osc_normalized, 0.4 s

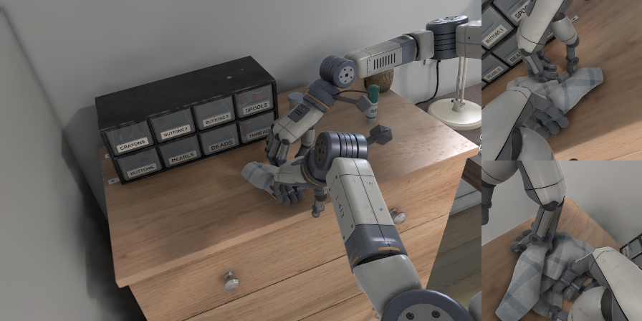R 500 -163 16, 13 13 -98, 71 68 18, 16, tips 15 35 123, 21 66 125, 4 66 125, -13 62 122, -28 65 110. L 453 -54 20, -1 -1 -100, -69 72 0, 40, tips 15 -19 124, 21 -74 125, 4 -74 125, -12 -75 122, -27 -77 109. Camera 386 472 558, 26 -74 -62, -96 -24 -12

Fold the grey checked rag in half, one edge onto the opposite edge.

[0.033, 0.039, 0.014, -0.056, 0.057, 0.002, 0.16, 0.002, -0.047, -0.001, 0.000, 0.000, 0.000, 0.000, 0.006, 0.000, 0.000, 0.035, 0.000, 0.002, 0.025, -0.007, 0.000, 0.000, 0.000, 0.000, 0.000, 0.000, 0.16, 0.000, 0.000, 0.000, 0.000, 0.000, 0.000, 0.000, 0.000, 0.000, 0.000, 0.000, 0.000, 0.000, 0.000, 0.000]
